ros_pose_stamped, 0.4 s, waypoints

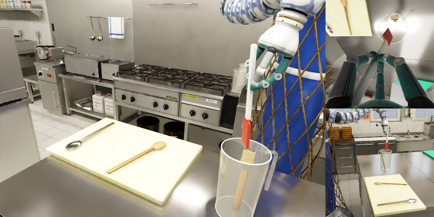R 530 452 432, 29 -11 -95, -15 98 -15, 8, tips 0 -16 146, 2 1 144, -15 10 147. Camera 916 907 585, -27 -89 -38, -96 28 3
pose: {position: {x: 0.5299, y: 0.4518, z: 0.4322}, orientation: {x: -0.085, y: 0.984, z: -0.066, w: 0.140}}
gripper: {position: 0.0082}
thumb: {thumb_x: 0.0000, thumb_y: -0.0163, thumb_z: 0.1465}
index: {index_x: 0.0020, index_y: 0.0009, index_z: 0.1441}
middle: {middle_x: -0.0146, middle_y: 0.0100, middle_z: 0.1466}

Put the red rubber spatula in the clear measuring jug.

pose: {position: {x: 0.5359, y: 0.4509, z: 0.2757}, orientation: {x: -0.084, y: 0.986, z: -0.061, w: 0.134}}
gripper: {position: 0.0000}
thumb: {thumb_x: 0.0000, thumb_y: -0.0114, thumb_z: 0.1445}
index: {index_x: 0.0016, index_y: 0.0008, index_z: 0.1438}
middle: {middle_x: -0.0111, middle_y: 0.0045, middle_z: 0.1445}
